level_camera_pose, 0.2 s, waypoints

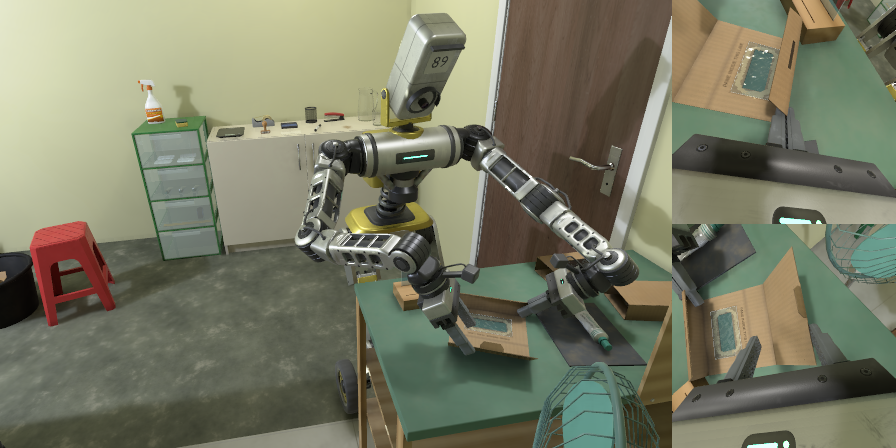R 238 573 660, 55 82 -15, -30 3 -95, 68. L 406 619 788, -71 67 22, 30 0 95, 1. Base. Camera 638, -2 44 90, 100 4 0
R560643415555582485470503405068 L601655447429567522530500595001 B500500500

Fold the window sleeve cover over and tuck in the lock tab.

R561641419555582486470504405068 L601656447429567522530500596000
